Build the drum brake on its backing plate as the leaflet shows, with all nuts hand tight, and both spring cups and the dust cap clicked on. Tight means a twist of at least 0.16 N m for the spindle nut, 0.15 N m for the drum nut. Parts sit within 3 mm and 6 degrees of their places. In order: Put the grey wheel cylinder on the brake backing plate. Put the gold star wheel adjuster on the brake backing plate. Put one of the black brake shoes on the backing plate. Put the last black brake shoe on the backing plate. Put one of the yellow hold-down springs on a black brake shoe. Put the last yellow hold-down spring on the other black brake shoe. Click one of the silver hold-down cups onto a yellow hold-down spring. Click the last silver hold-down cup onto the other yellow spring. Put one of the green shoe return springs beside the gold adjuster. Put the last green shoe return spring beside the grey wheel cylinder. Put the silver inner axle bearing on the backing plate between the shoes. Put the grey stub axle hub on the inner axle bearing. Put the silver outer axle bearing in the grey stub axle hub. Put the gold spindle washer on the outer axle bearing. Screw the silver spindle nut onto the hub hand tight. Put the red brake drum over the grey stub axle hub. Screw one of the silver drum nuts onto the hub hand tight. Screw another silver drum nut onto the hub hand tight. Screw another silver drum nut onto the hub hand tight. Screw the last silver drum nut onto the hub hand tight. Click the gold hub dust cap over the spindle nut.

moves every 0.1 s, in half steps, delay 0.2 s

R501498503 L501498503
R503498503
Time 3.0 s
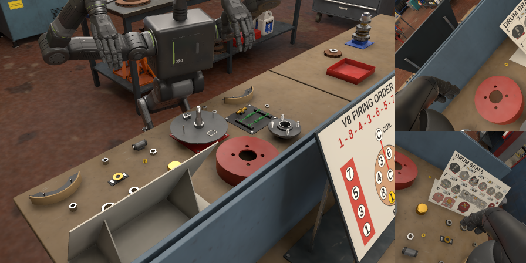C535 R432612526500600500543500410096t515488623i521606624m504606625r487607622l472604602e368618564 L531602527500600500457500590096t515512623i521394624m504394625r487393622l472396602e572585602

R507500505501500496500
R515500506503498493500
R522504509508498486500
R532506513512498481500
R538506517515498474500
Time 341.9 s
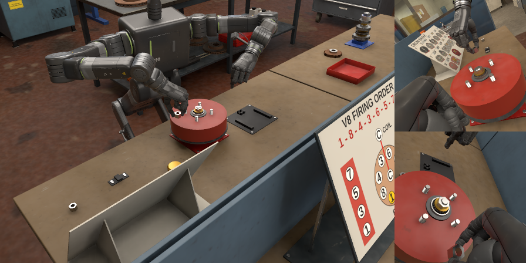C535 R486662516499600500598501520007t515532624i515563625m507545562r490543556l478542551e389621527 L536660559471595484549529582000t521456581i517453624m506456574r490460566l478461560e585632659

R536514512499486497500 L467514463480536503500
L467514463480536503500
R501500503501498498500 L468518466480532503500
L475526471482528501500e480532453
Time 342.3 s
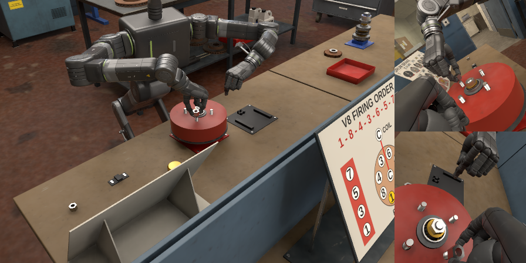C535 R500664520499600499593501538007t515532624i515563625m507545562r490543556l478542551e404622524 L530664551465592480567539563000t521456581i517453624m506456574r490460566l478461560e583640647

L484530481489518500500
L492528493
L496526500498502499500
L499524502
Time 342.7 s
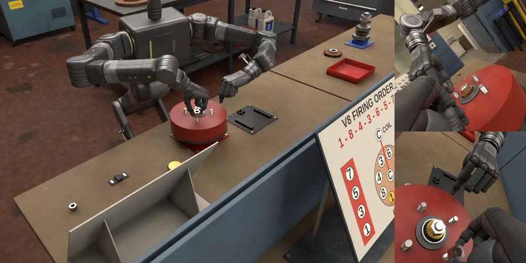C535 R501664520500600500592500539007t515532624i515563625m507545562r490543556l478542551e404623524 L525668545460589477576546545000t521456581i517453624m506456574r490460566l478461560e580647638

L499518502
hold
L499516504503498499500i500499500
L496514505503496499500
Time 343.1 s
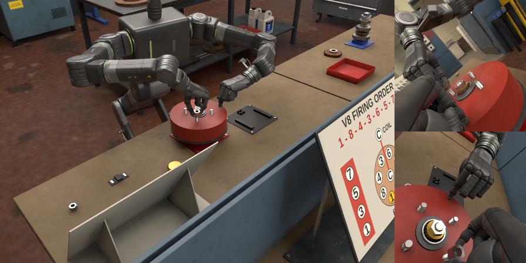C535 R501664520500600499592500539007t515532624i515563625m507545562r490543556l478542551e404623524 L524672544459588476577547543000t521456581i517453624m506456574r490460566l478461560e579649638

L494514509503492499500i500499500
L494514510503492499500i500498501
L493514512503490499500
L491514512501492498500
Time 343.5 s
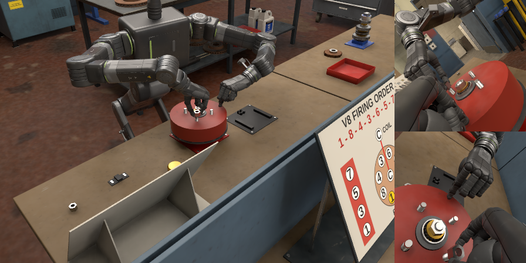C535 R501665520500600500592500539007t515532624i515563625m507545562r490543556l478542551e405623524 L524672544460588475576547545000t521456581i517453624m506456574r490460566l478461560e580649639

L490514509501494498500i500501500
hold
hold
L495514502503500499500
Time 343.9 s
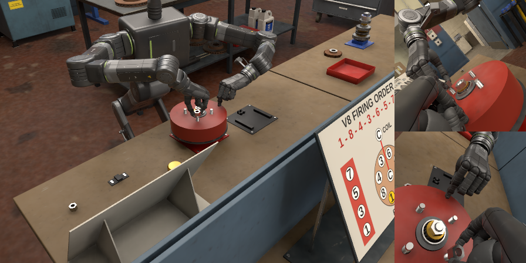C535 R501664520500600499592500539007t515532624i515563625m507545562r490543556l478542551e404623524 L524672546461588472573547549000t521456581i517450625m506456574r490460566l478461560e581649642

hold
Li500501499
L497514503503500499500i500502499
R497498501 Li500501500
R496498500 Li500498501
